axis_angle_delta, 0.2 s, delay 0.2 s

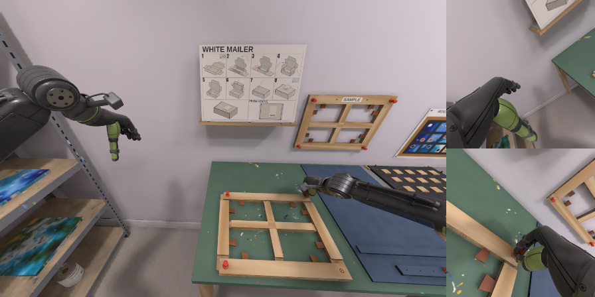R 584 -356 47, 9 -8 -99, 100 0 9, 0, tips 15 42 123, 24 53 124, 6 59 126, -10 43 56, -22 42 51. L 503 330 337, 1 0 -100, -100 0 -1, 96, tips 15 12 123, 21 -106 124, 4 -106 125, -13 -107 122, -28 -104 102. Base. Camera 112 4 589, 84 4 -54, 5 -100 0

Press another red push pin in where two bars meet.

right position: -0.3 0.2 -0.4; thumb: -0.1 0.8 -0.2; index: -0.1 -0.3 -0.1; middle: 0.0 -0.8 -0.4; ring: 0.0 0.0 0.0; little: 0.0 0.0 0.0
left position: -0.1 0.0 0.0
base: 0.0 0.0 0.0
